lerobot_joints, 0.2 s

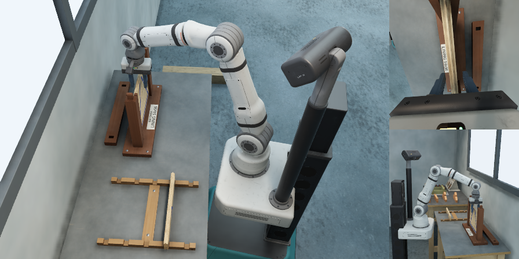R joints 15 17 96 0 67 65, 552 -136 216, 0 0 -100, 99 16 0, 41. Torso joints 368. Base. Camera 109 902 1242, 13 -63 -76, -98 -21 1
{"j1.pos": 15.4, "j2.pos": 17.2, "j3.pos": 95.8, "j4.pos": -0.1, "j5.pos": 67.0, "j6.pos": 65.3, "grip.pos": 38, "t1.pos": 368.4, "forward.pos": 0.0, "left.pos": 0.0, "turn_left.pos": 0.0}

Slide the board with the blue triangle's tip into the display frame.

{"j1.pos": 15.3, "j2.pos": 16.0, "j3.pos": 93.2, "j4.pos": -0.1, "j5.pos": 70.7, "j6.pos": 65.3, "grip.pos": 38, "t1.pos": 368.5, "forward.pos": 0.1, "left.pos": 0.0, "turn_left.pos": 0.0}
